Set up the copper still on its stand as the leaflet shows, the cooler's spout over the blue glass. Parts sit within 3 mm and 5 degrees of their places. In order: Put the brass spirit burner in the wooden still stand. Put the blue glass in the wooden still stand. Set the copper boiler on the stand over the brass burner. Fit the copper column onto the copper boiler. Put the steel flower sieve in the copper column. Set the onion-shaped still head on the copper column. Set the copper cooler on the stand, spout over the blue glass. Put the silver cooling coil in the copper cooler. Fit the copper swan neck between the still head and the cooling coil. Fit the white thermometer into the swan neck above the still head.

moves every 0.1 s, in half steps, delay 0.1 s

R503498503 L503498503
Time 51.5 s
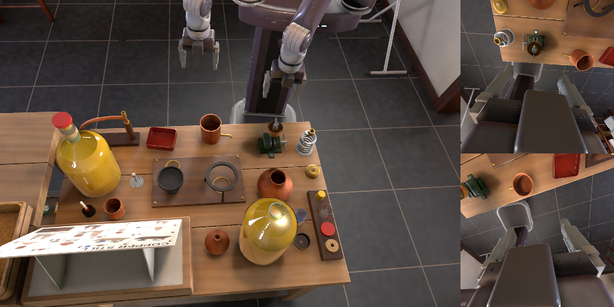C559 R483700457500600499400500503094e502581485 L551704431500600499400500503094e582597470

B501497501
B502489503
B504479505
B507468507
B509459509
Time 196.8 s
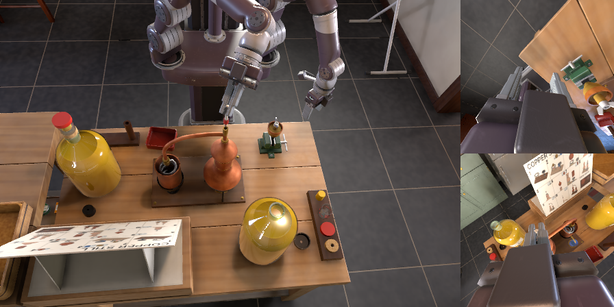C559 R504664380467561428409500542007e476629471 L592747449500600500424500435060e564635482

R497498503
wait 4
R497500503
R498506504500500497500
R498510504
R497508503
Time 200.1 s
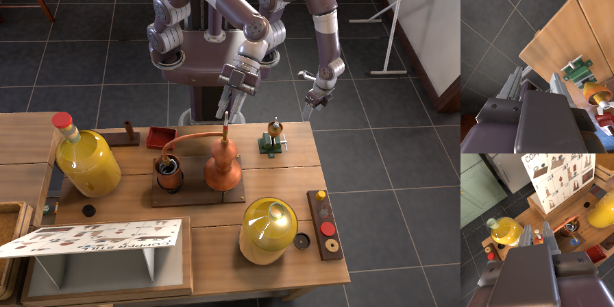C559 R504667380467562429409500542024e475629471 L592747449500600500424500435060e564635482

R494432533500496500519
R492454560499494498500
R488482584499494498536
R489500594500492500500
R489508594503490500500
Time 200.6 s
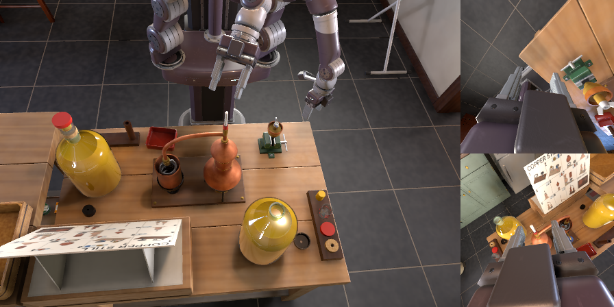C559 R502656395471562427407501537060e465623484 L592747449500600500424500435060e564635482

R488512584503490500500
R491514572502492499500
R493512558502494499500
R494508543503494500500
R496506529
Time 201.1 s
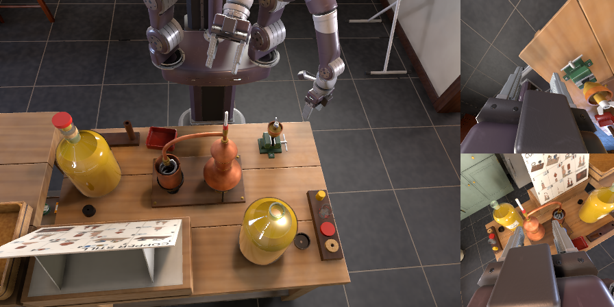C559 R501659414478562424404501529060e455621493 L592747449500600500424500435060e564635482

R497504515
R498500507500500500500
hold
R498500501
R498500501
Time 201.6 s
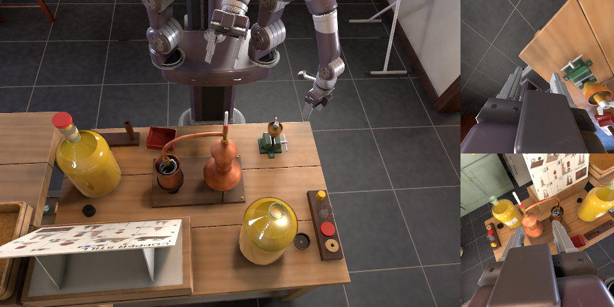C559 R500660418479562424404500528060e453621495 L592747449500600500424500435060e564635482

hold
hold
hold
hold
hold
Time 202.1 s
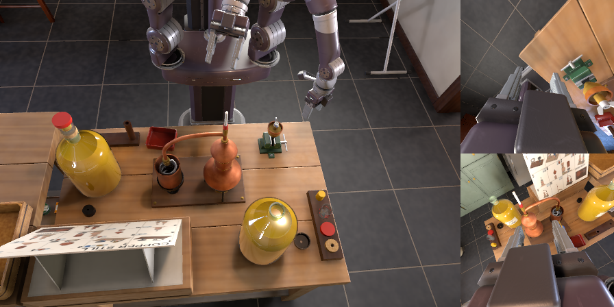C559 R500660418479562425404500528060e453621495 L592747449500600500424500435060e564635482

hold
hold
hold
hold
hold
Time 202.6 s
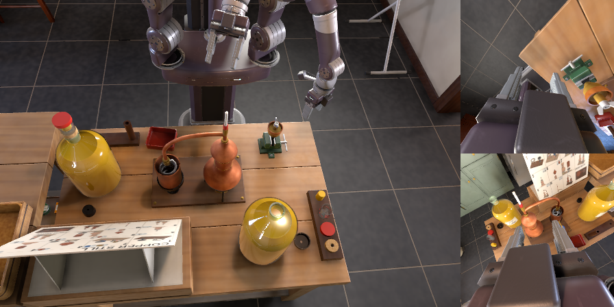C559 R500660418479562425404500528060e453621495 L592747449500600500424500435060e564635482

done
